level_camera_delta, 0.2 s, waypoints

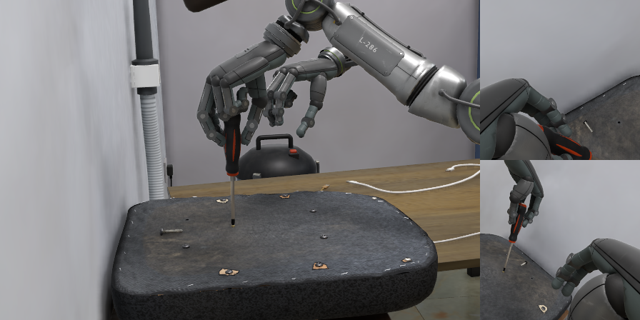R 84 298 1537, -33 87 -37, -78 -47 -42, 44, tips 18 24 148, 28 86 149, 8 86 149, -12 48 79, -26 47 71. L -24 264 1286, -9 100 0, 99 9 14, 20, tips 14 -36 147, 29 -72 149, 8 -76 149, -12 -49 68, -26 -49 61. Camera 672, -1 23 97, 100 4 0

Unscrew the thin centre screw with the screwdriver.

R499501500500500500501t500500500m500501499r500500499l500500500 L515506502501441500485t509474491i497511496m500513495r500498499l500499499
